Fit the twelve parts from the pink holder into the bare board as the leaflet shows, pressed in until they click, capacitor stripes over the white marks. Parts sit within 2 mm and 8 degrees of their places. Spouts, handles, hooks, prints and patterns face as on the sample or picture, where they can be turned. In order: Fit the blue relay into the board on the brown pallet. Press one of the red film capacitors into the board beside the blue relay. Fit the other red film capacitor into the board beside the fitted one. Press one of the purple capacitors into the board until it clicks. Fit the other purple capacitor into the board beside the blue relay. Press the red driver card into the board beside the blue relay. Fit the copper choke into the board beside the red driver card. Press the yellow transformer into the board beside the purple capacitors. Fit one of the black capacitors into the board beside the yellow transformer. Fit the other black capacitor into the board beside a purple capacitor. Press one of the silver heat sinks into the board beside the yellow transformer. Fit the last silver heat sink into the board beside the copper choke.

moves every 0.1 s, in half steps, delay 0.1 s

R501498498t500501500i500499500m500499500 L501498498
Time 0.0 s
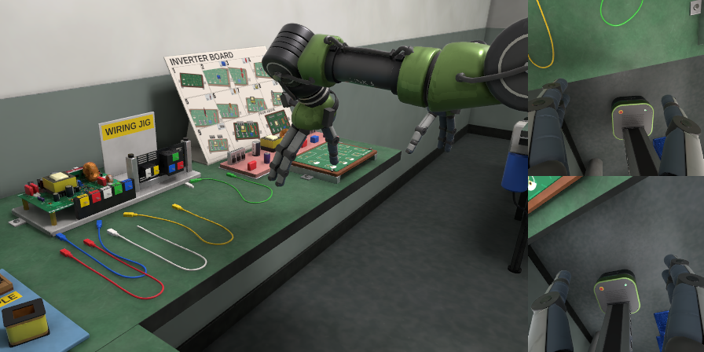C521 R607586521484599503582512556126t500425646i512574647m488574647e675521456 L521575453494599515581496558126t500575645i512426647m488426647e578516379

R503498493t500509500i500491500m500491500 L503498493500498500500
R504494484501498503500t500512500i500488500m500488500 L502496484499496502500
R514488456506496507500t500511500i500489500m500489500 L507492453498488504500
R522480420510494513500t500510499i500490499m500490499 L509484411497478507500
R533472379516492518500t500511500i500489500m500489500 L512478366497468512500
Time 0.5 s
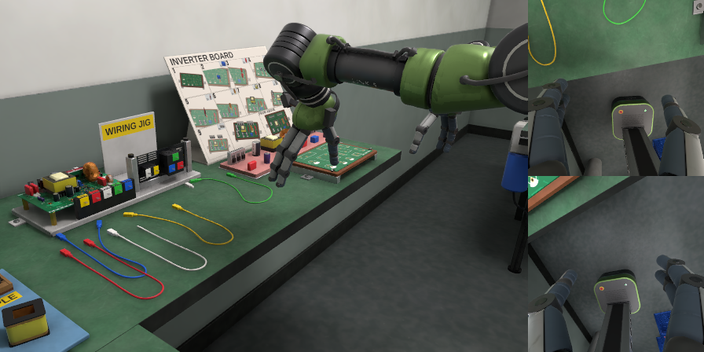C521 R608585519482598504581512557109t500436646i512562647m488562647e677522453 L521575450493599515580497560126t500575645i512426647m488426647e579517378

R541464348519490521500t500511500i500489500m500489500 L515472333496460514500
R546460331522488524500t500512500i500488500m500488500 L518470315498454516500
R549458325522486524500t500511500i500489500m500489500 L518468310497452518500
R544462336522486524500t500511500i500489500m500489500 L518470310499452519500
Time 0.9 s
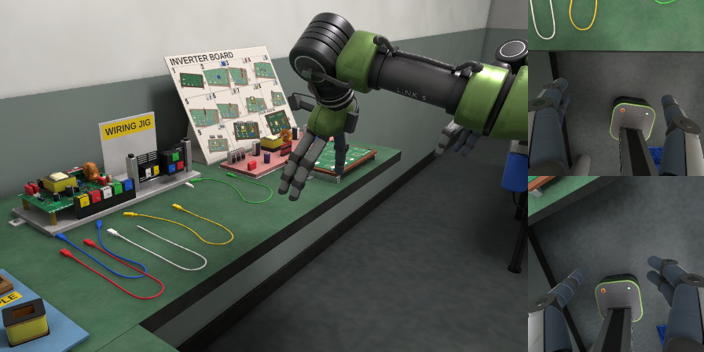C521 R614580496471595513577515563084t500449646i512550647m488550647e692527428 L523571425483598511565503576126t500575645i512426647m488426647e595525362

R539466354519488521500t500511500i500488500m500488500 L515470312499452519500
R531474389515492515500t500512500i500488500m500488500 L515470312501452520500
R522482427511494511500t500512500i500488500m500488500 L515470312502452522500
R512490462t500512500i500488500m500488500 L516470310503454523500
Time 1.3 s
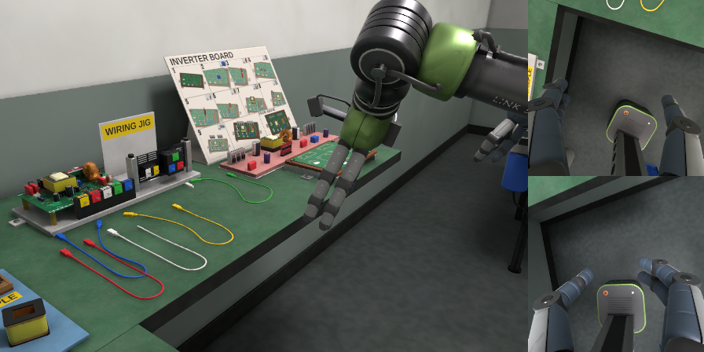C521 R620574471459588522570515570058t500462646i512537647m488537647e711522405 L525565392470595505541508591126t500575645i512426647m488426647e616527351

Rt500502500i500498500m500498500 L516472310505454524500
Rt500506499i500495499m500495499 L516472320506456522500
Rt500505500i500495500m500495500 L514476337506460522500
Rt500504499i500497499m500497499 L509482374504470517500
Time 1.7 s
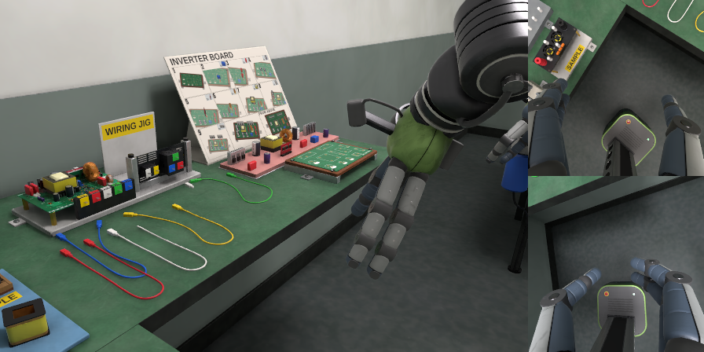C521 R621573466456587524569515571041t500470646i512528647m488528647e716520402 L528560360457590499514508599126t500575645i512426647m488426647e633524355

Rt500506498i500495499m500495499 L507488416502480512500
Rt500501500i500499500m500499500 L501494455
Rt500504500i500497500m500497500 L500498478
Rt500498501i500501501m500501501 L499500493499498502500
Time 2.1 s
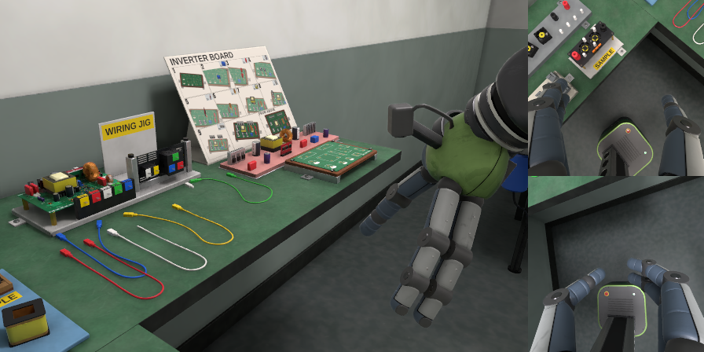C521 R621573466456587523569516571029t500477644i512523646m488523646e716520402 L529557343451587495499506600126t500575645i512426647m488426647e634523361

Rt500502500i500498500m500498500 L501500498
Rt500499500i500500501m500500501
hold
hold
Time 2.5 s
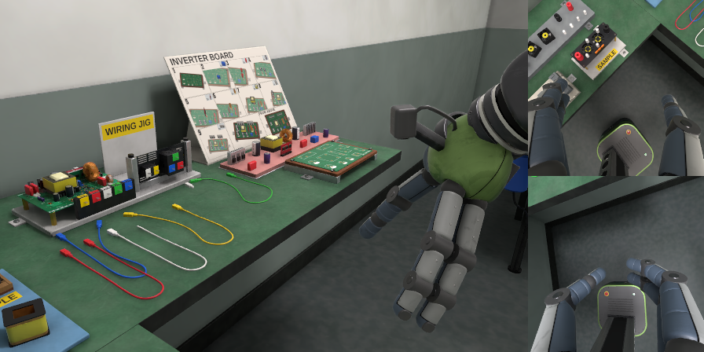C521 R621573466456587523569516571028t500477645i512523647m488523647e715520402 L529557342450587494498506600126t500575645i512426647m488426647e635523362

B505499501
Ri500500499m500500499 B512498502
B521497504
B528495505
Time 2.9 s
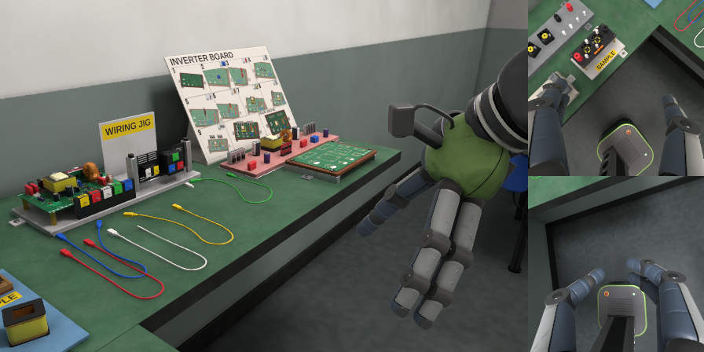C521 R620572468456587524568515571029t500477645i512523647m488523647e714520404 L528557343450586494498506600126t500575645i512426647m488426647e633523363

B536494507
B543493508
B549492509
B554491510
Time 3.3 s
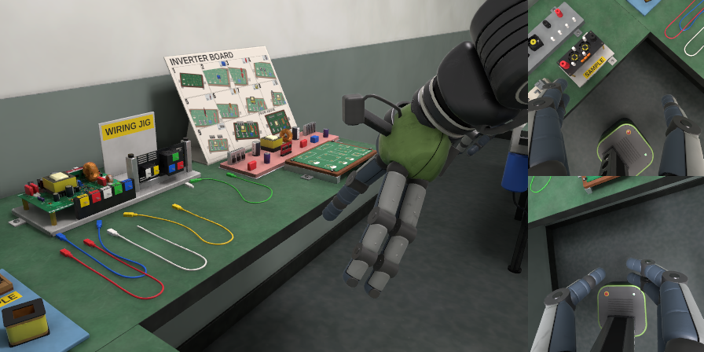C521 R608573481455587522567516573029t500477645i512523646m488523646e705520417 L519557354450586493496506600126t500575645i512426647m488426647e625523375

B558491511
B562491512
B565490512
B566490513
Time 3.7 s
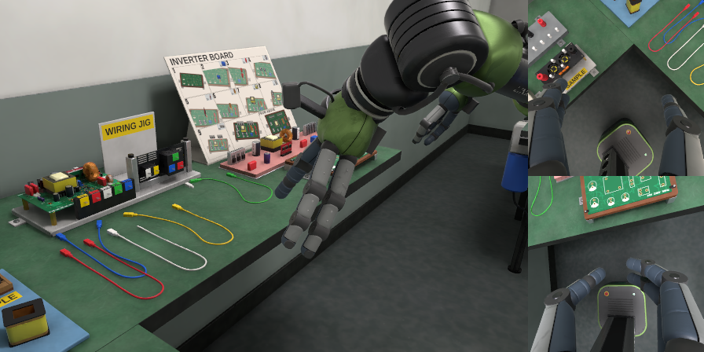C521 R590573500455587521564516575029t500477645i512523646m488523646e690520438 L505557370451586491492506600126t500575645i512426647m488426647e611523394

B566490513
B566490512
B565490512
B562490512
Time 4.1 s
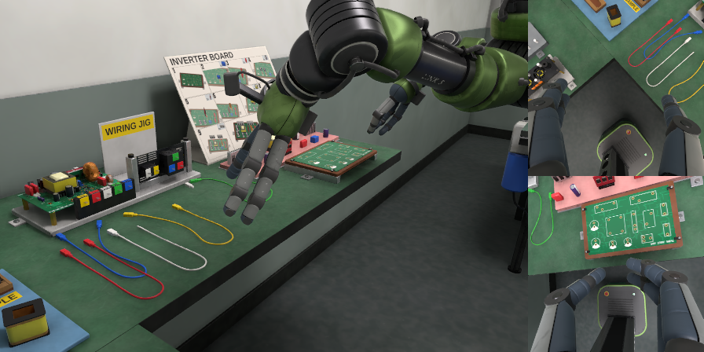C521 R569573520454587519562516577029t500477645i512523646m488523646e671520462 L488558388451587489489506599126t500575645i512426647m488426647e594523415

B557491511
B553491510
B548492509
B542493508
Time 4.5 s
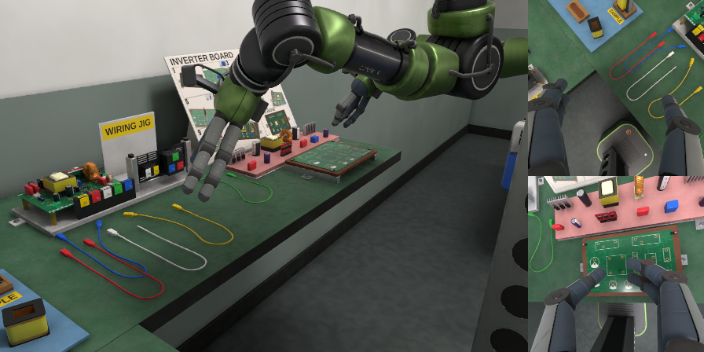C521 R550573537454587518559516579029t500477645i512523646m488523646e654520483 L474558402452587487486506599126t500575645i512426647m488426647e579523433

B534495506
B527496505
B519497504
B511498502
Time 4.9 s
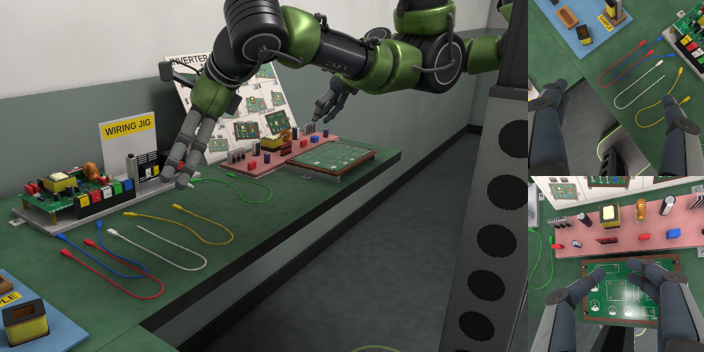C521 R539573547453587517558516580029t500477645i512523646m488523646e643520495 L466558411452587487484506598126t500575645i512426647m488426647e569523444

hold
hold
hold
hold
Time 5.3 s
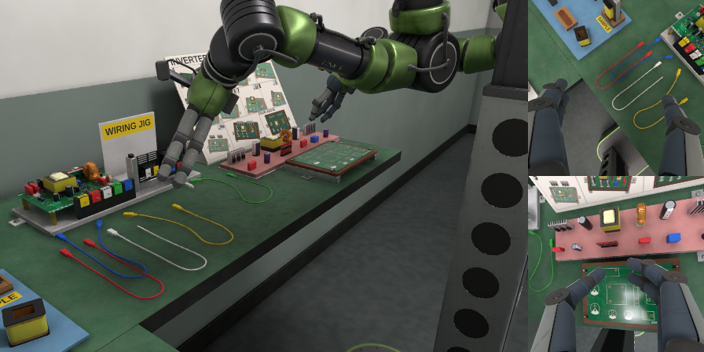C521 R539573547453587517558516580029t500477645i512523646m488523646e641520498 L465557411452587487484506598126t500575645i512426647m488426647e567523446

hold
hold
R500494500e500492500 L499492502e500492500
R503480499e500480500 L503480499e500480500
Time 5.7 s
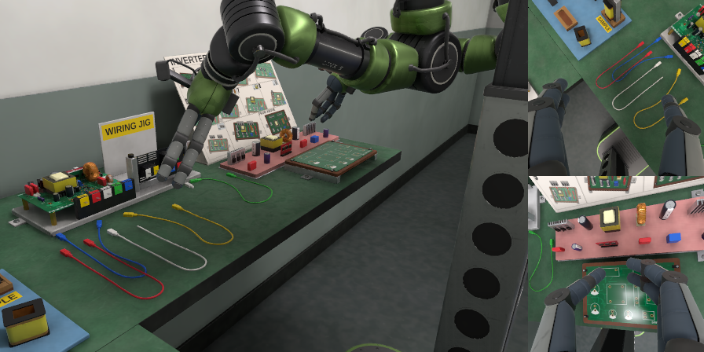C521 R538573548453587517558516580029t500477645i512523646m488523646e641520498 L465558411452587487484506598126t500575645i512426647m488426647e567523446

R503468499e500468500 L503468499e500468500
R503468499e500468500 L503468497e500468500
R503478499e500478500 Le500478500
L500492500
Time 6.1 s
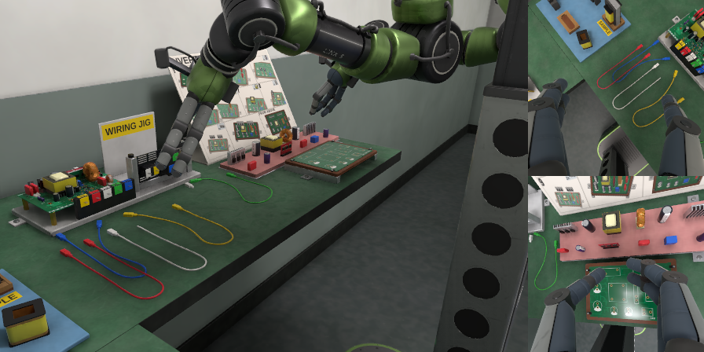C521 R538568547453587517558516580029t500477645i512523646m488523646e641516498 L465553411452587487484506598126t500575645i512426647m488426647e567519446

R500498500
hold
hold
L503498499
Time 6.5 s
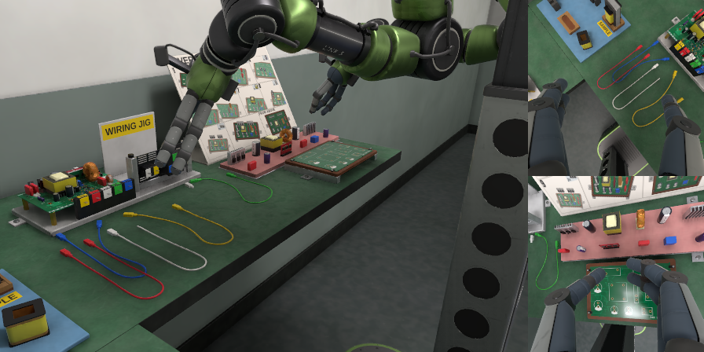C521 R538568547453587517558516580029t500477645i512523646m488523646e641515498 L465552411452587487484506598126t500575645i512426647m488426647e567518446

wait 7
R503498499
hold
hold
hold
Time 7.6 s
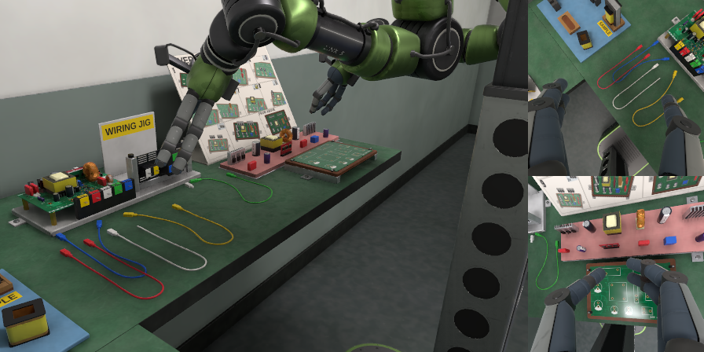C521 R539567547453587517558516580029t500477645i512523646m488523646e641515498 L465552411452587487484506598126t500575645i512426647m488426647e567518446

R502504505499500497500
R502510516499500493500
R505524541494500484500
R505540567489500474500
R506556596486500462500
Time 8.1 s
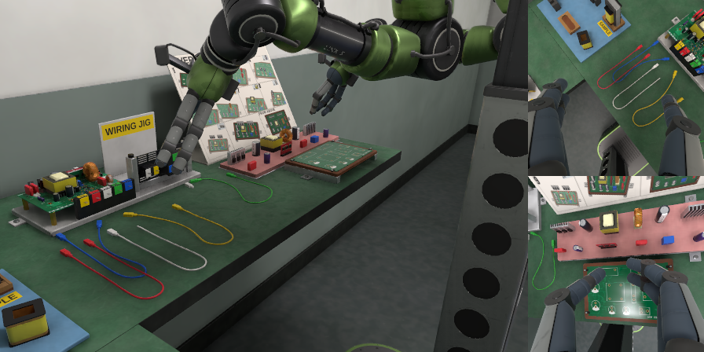C521 R539569550456589516558514580029t500477645i512523646m488523646e638516499 L465552411452587487484506598126t500575645i512426647m488426647e567518446

R507566613484500454500
R510570621484500450500
R510570617483500452500
R510564597486500460500
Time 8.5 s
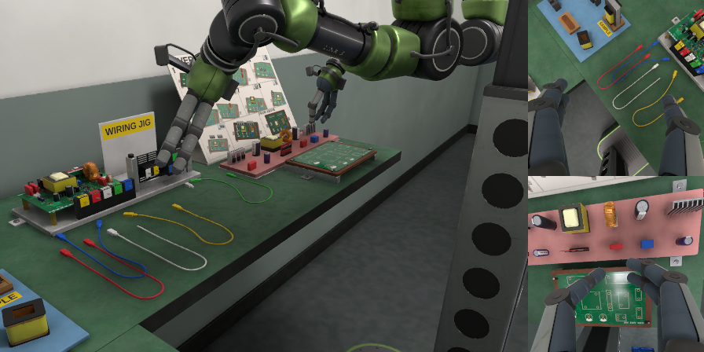C521 R541580567479597507561508579029t500477645i512523646m488523646e620521513 L465552411452587487484506598126t500575645i512426647m488426647e567518446

R508554570491500470500
R507538540495500481500
R504522517
R502510505
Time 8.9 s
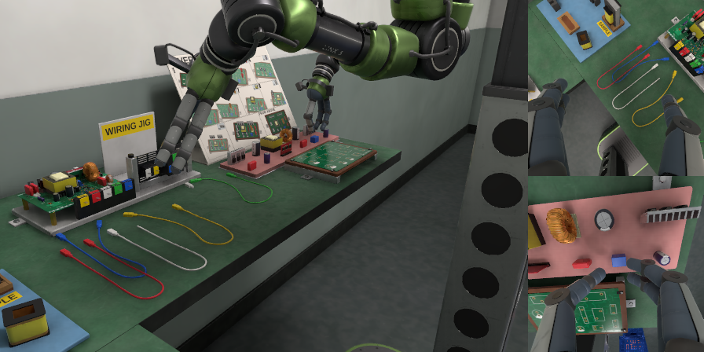C521 R542590581498600500561501579029t500477645i512523646m488523646e607521528 L465552411452587487484506598126t500575645i512426647m488426647e567518446

hold
hold
hold
hold
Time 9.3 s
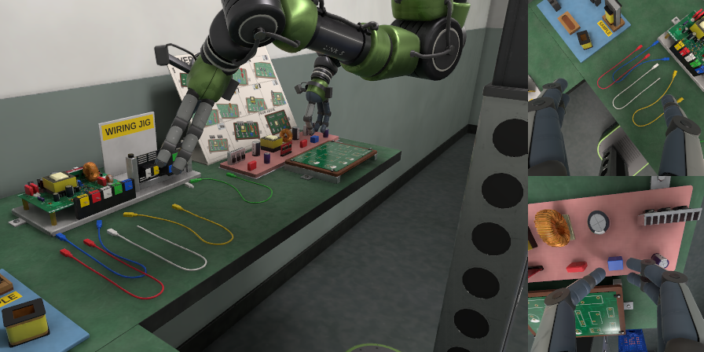C521 R542592582500600500561500579029t500477645i512523646m488523646e606521530 L465552411452587487484506598126t500575645i512426647m488426647e567518446

hold
hold
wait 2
R501506498
R501512498
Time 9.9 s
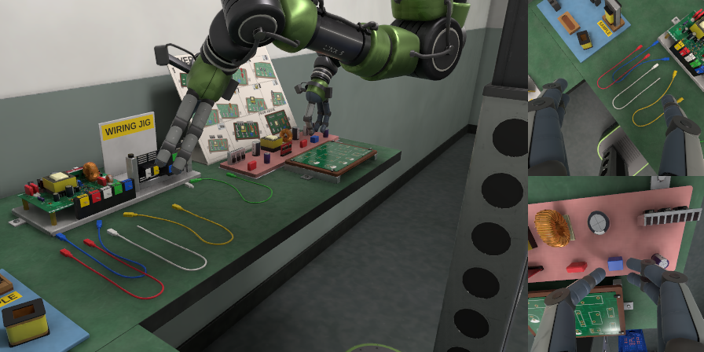C521 R542592582500600500561500579029t500477645i512523646m488523646e606521530 L465552411452587487484506598126t500575645i512426647m488426647e567518446

R498520499
R500524500
R500522500
R501518498
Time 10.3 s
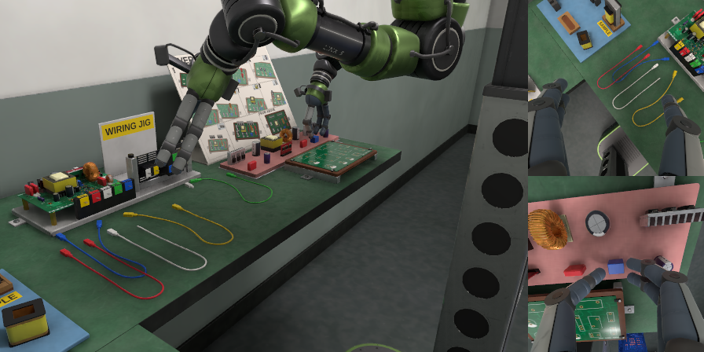C521 R542595582500600500561500579029t500477645i512523646m488523646e606520530 L465552411452587487484506598126t500575645i512426647m488426647e567518446

hold
hold
hold
hold
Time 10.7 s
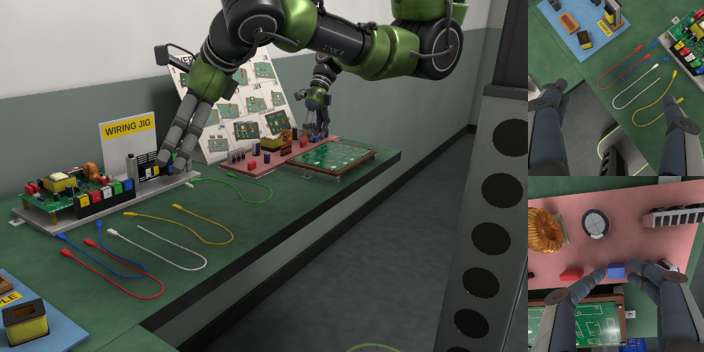C521 R542597582500600500561500579029t500477645i512523646m488523646e605520531 L465552411452587487484506598126t500575645i512426647m488426647e567518446

Rt500504500i500496500m500496500
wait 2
Rt500504500i500496500m500496500
Rt500504500i500496500m500496500
Rt500499500i500499500m500496500
